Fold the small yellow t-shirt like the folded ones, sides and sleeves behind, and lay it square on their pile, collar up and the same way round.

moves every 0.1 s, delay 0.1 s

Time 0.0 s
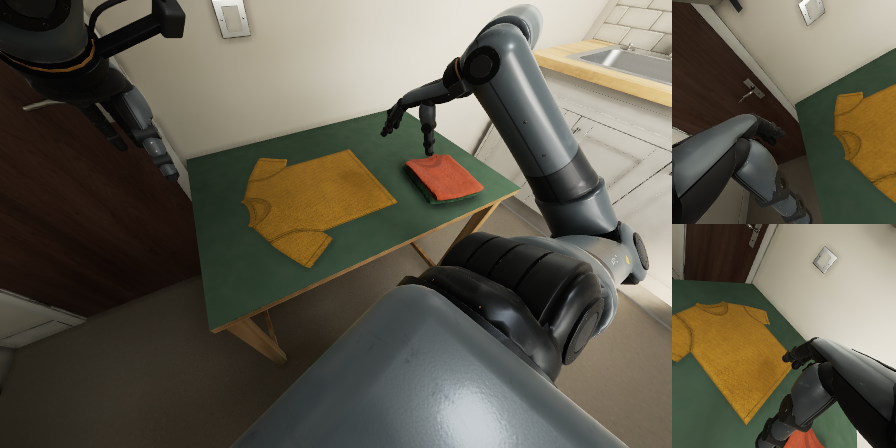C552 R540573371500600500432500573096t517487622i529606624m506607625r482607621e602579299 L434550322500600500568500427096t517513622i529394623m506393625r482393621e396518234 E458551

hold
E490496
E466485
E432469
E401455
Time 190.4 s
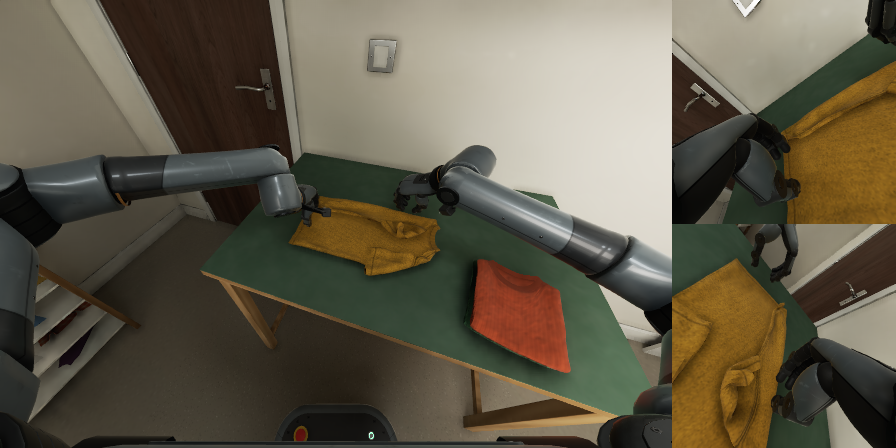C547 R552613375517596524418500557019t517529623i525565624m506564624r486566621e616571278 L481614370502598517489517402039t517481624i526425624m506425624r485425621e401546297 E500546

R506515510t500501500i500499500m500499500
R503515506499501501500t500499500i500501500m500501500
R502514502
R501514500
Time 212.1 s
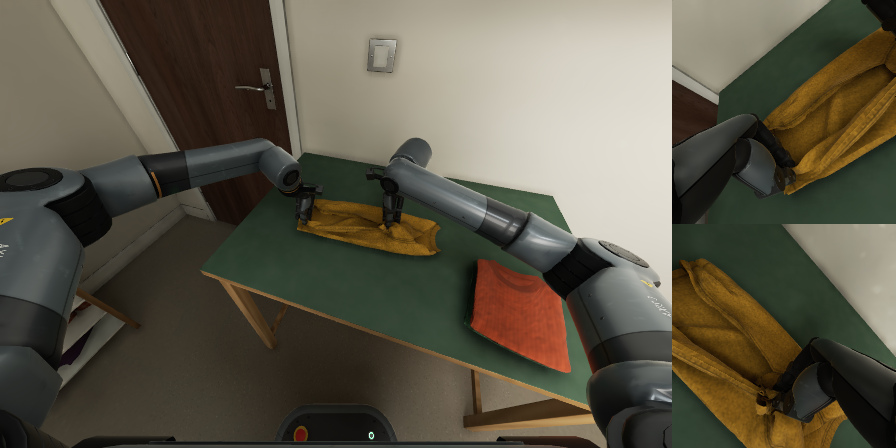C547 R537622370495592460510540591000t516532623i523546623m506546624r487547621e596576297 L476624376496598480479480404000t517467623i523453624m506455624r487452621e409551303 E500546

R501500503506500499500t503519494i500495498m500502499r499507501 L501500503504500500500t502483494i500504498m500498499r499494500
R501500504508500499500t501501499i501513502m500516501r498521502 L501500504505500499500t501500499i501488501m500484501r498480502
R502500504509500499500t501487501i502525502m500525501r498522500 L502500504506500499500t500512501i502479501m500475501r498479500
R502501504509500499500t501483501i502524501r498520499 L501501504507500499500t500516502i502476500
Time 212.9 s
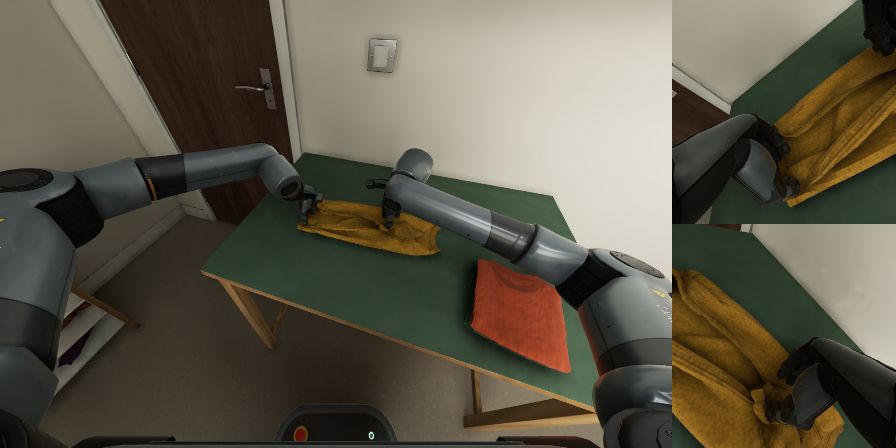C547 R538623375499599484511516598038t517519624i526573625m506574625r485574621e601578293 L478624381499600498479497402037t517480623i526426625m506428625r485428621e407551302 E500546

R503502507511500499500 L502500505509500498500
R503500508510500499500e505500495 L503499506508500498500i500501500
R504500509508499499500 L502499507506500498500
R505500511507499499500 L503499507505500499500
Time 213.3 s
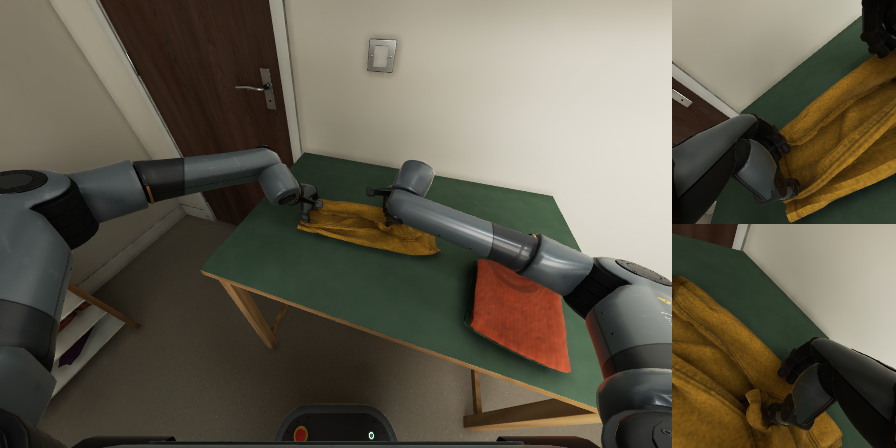C547 R539623378500600498511503599039t517519624i526574625m506575625r485575621e603579291 L478624383501600509479509403037t517480624i526426625m506427625r485426621e406551301 E500546

R505500512507499499500 L503499507505500499500
R504499512508499499500 L503498507505500499500
R504499510508499499500 L502497506505500499500
R503499509507498500500 L501496504504500499500
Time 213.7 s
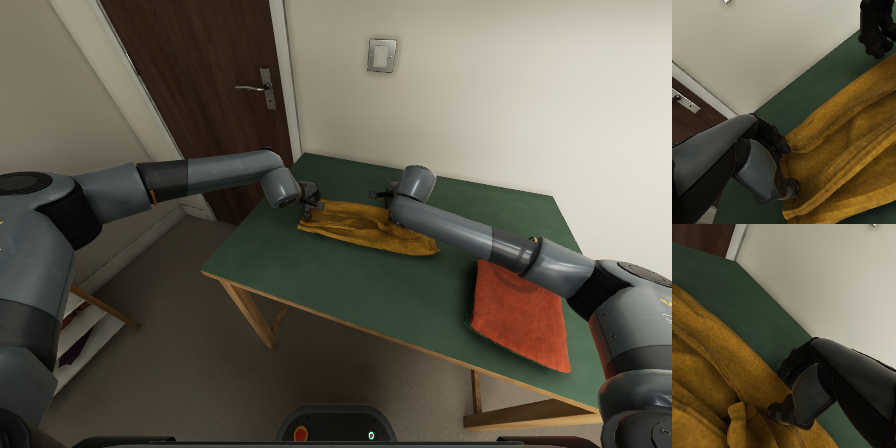C547 R541623383501600509509491599039t517519624i526574625m506575625r485575621e603580290 L480623387503599516479517404037t517480624i526427625m506427625r485426621e407551302 E500546

R503499508506498500500 L501496503504500499500
R503498507503498500500 L501496503
R503497507501497500500 L502496503501499500500
R503494507501497500500 L502494502
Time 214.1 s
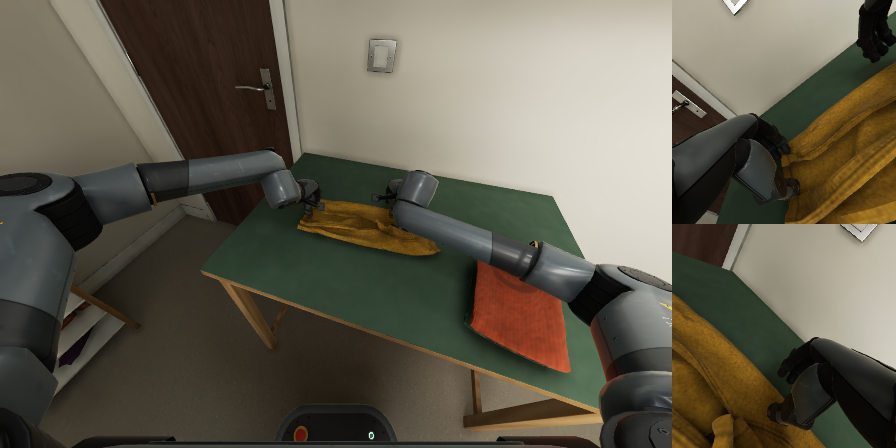C547 R543623387501599516506483598039t517519624i526574625m506575625r485575621e604581289 L480622388504598522480522405037t517480624i526427625m506427625r485426621e407552302 E500546

R504493505500497500500 L502494501
R504492504500497500500 L502493501500499500500
R504492504500497500500 L503492501
R503491504500497500500 L503492501
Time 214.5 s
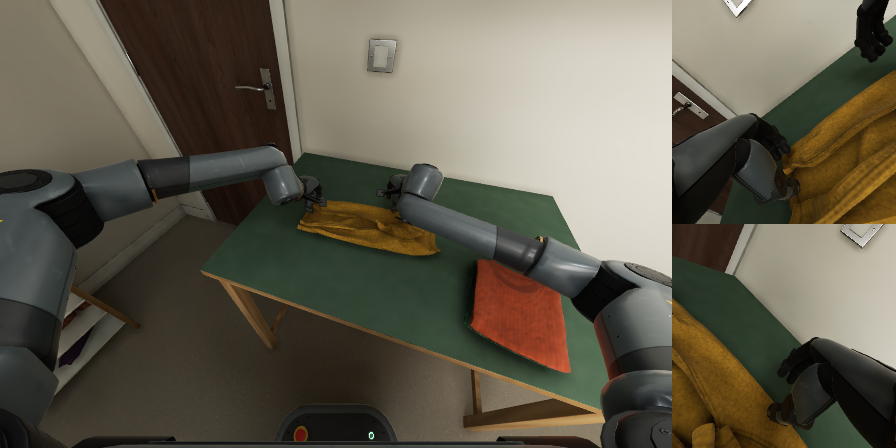C547 R544620390500599517502483599039t517519624i526574625m506575625r485575621e604579289 L481619389504598522481522404037t517480624i526427625m506427625r485426621e407551302 E500546

R503491503500497500500 L503492500500499500500
R503491502500498500500 L503492500
R502491502500498500500 L503492500
R502491501500498500500 L502492500
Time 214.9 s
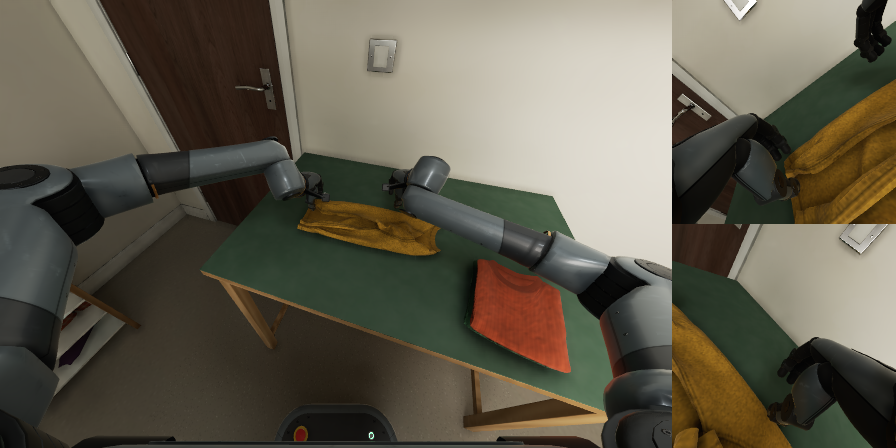C547 R546616391499599517498483599039t517519624i526574625m506575625r485575621e605577289 L483616389504598522482522404037t517480624i526427625m506427625r485426621e408549303 E500546

R502492501500498500500 L502493499
R502492501500498500500 L502493499500499500500
R501494500500498500500 L502494499
R501496500 L502496500
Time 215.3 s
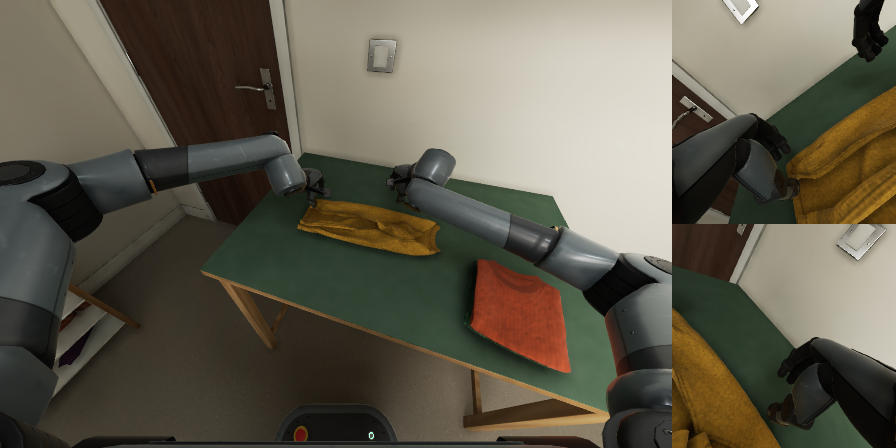C547 R546613392499599517495483598039t517519624i526574625m506575625r485575621e606575289 L483613389504598522483522404037t517480624i526427625m506427625r485426621e408548303 E500546

hold
R500500500
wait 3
R500500499 L499500499
R498500498 L498500497 B502500499
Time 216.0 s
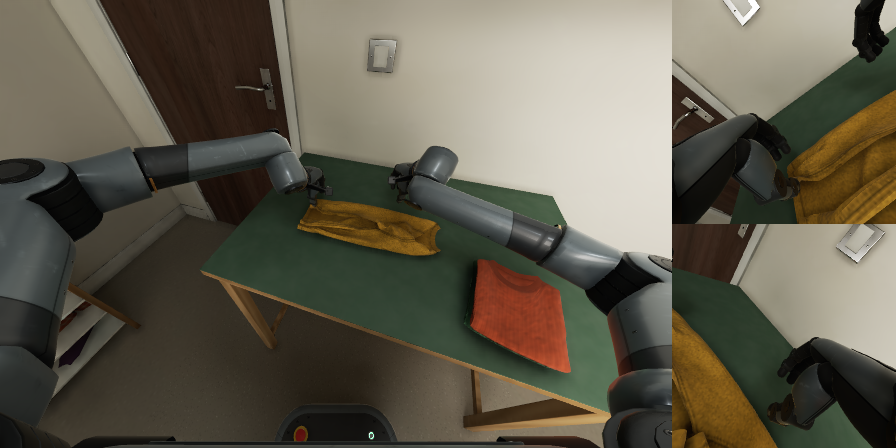C547 R547612392499599517494483598039t517519624i526574625m506575625r485575621e606574289 L484612389504598522483522404037t517480624i526427625m506427625r485426621e409548303 E500546

R499500496 L498500495 B505500497
R499500494 L499500493 B507500495
R498500492 L498501491 B509500494
R496500490500499500500e505496496 L497500489500499500500 B511500493
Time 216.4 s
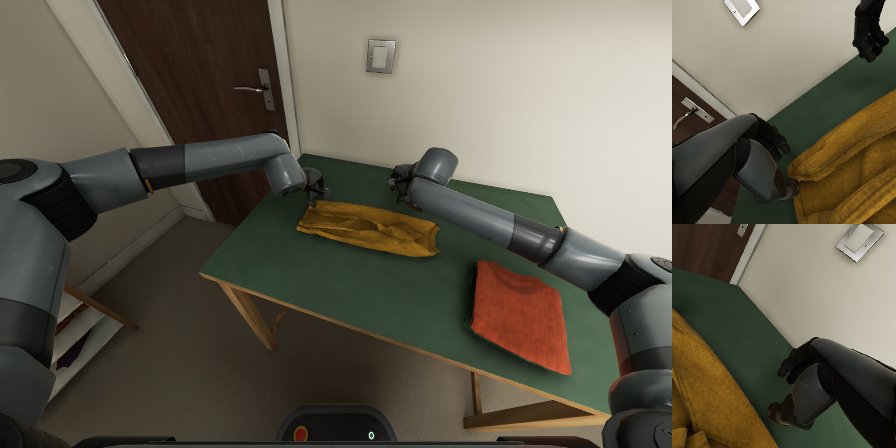C547 R546612390499599517494483598039t517519624i526574625m506575625r485575621e607574288 L483612387504597522483522404037t517480624i526427625m506427625r485426621e407547302 E500546

R495500489 L494499487 B513500492
R493500488500499500500 L494500486500499500500 B514500491
R492500488500499500500 L493500485 B514500491
R492500487500498500500 L492500484499498500500 B515500490
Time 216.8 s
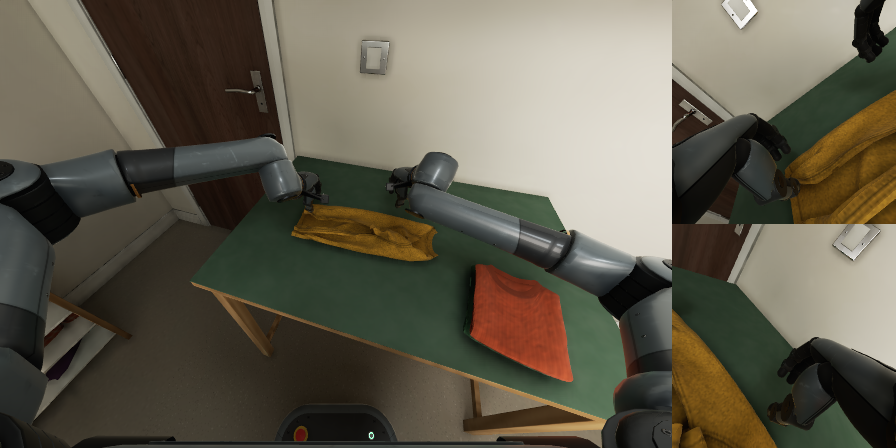C547 R544612385499598517492483598039t517519624i526574625m506575625r485575621e609574287 L481612382504597522484523404037t517480624i526427625m506427625r485426621e404546299 E500546

R491500487 L491500484 B516500490
R490500488500498500500 L491500484500498501500 B516500490
R490501489499498500500 L490500484500498501500e490494491 B514500491
R490500489499498500500 L490500485500498500500e491492491 B513500492
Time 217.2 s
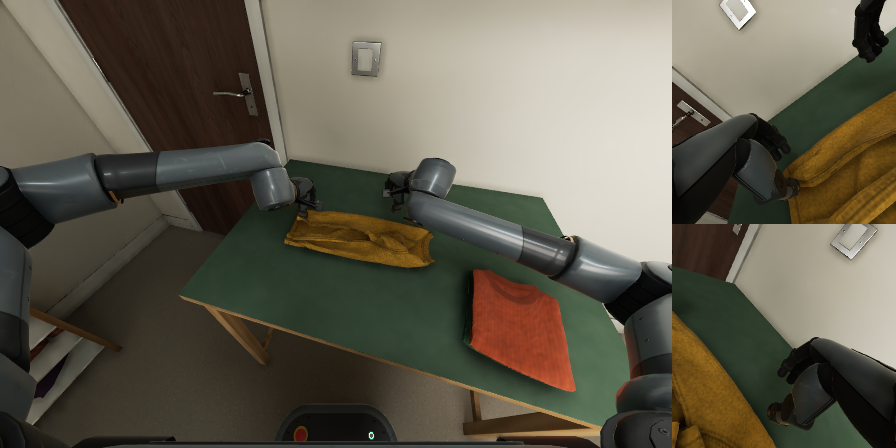C547 R540612380498598518490482598039t517519624i526574625m506575625r485575621e610574285 L478612375503598522487522403037t517480624i526427625m506427625r485426621e399545296 E500546

R490499488 L491499485e491495491 B513500492
R491500490500499500500 L492499487500499500500 B511500493
R492501494500498500500 L492500491499498500500 B509500494
R493500495 L493500492 B507500496
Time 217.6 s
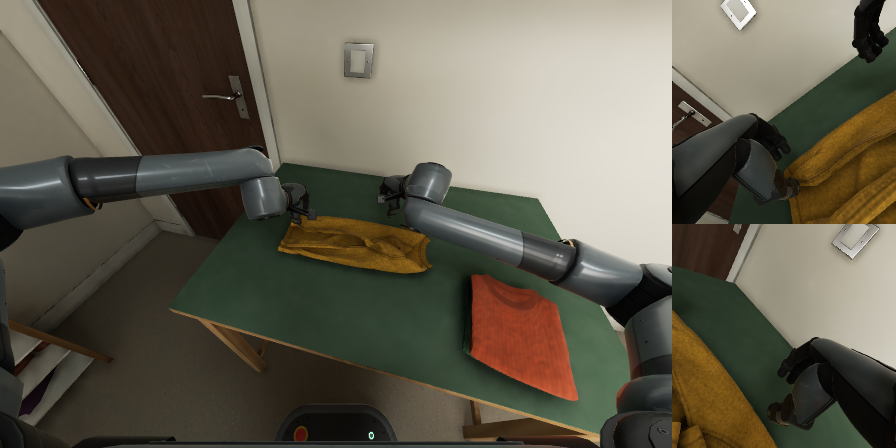C547 R536612375498599517488483598039t517519624i526574625m506575625r485575621e610575285 L474612368502597522489522403037t517480624i526427625m506427625r485426621e395543291 E500546

R494499496500499500500 L495500494500499500500 B505500497
R495499498500499500500 L496500496
R496499500 L496500498
R496499500 L496499499500499500500
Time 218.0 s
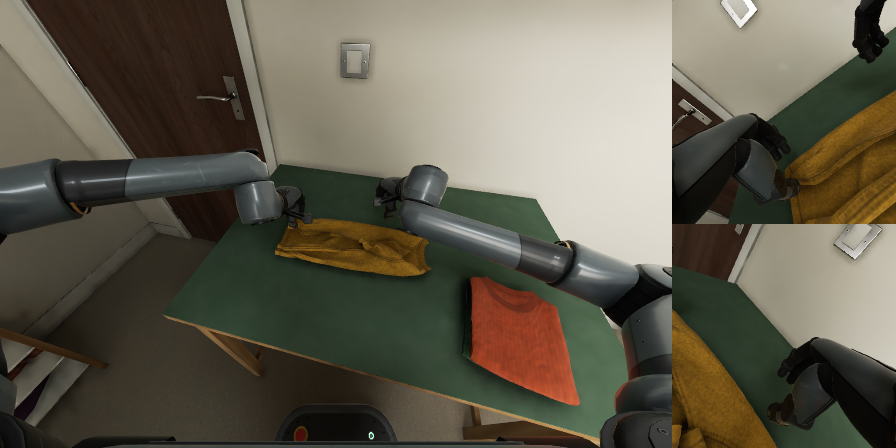C547 R533612374498599517486483598039t517519624i526574625m506575625r485575621e610575285 L471612366502598522491522403037t517480624i526427625m506427625r485426621e393542289 E500546

hold
R499500501 L499500500
R500500501500499500500
hold
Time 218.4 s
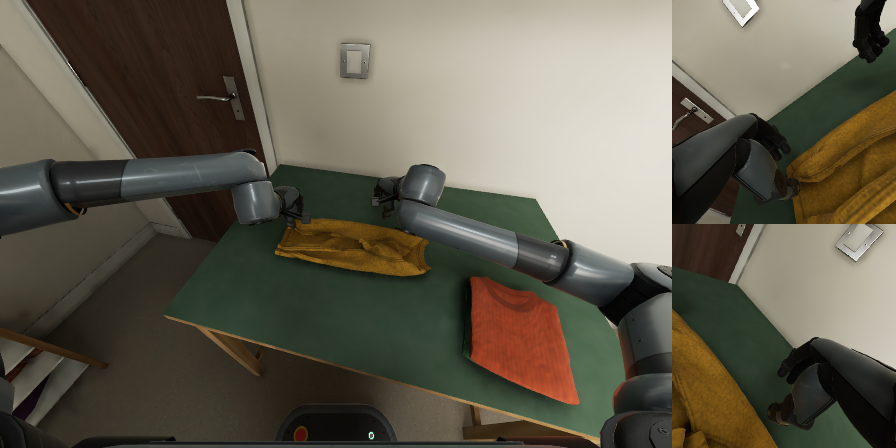C547 R532612374498599517486483597039t517519624i526574625m506575625r485575621e609576286 L470612366502598522491522403037t517480624i526427625m506427625r485426621e393542289 E500546

hold
R502499499500497500500t500502500m500499500r500498500 L505499498500498500500r500501500
R504499499499495500500t500506499i500498500m500498499 L510497495499496499500
R506499499499494500500t500501500 L514496494499495499500
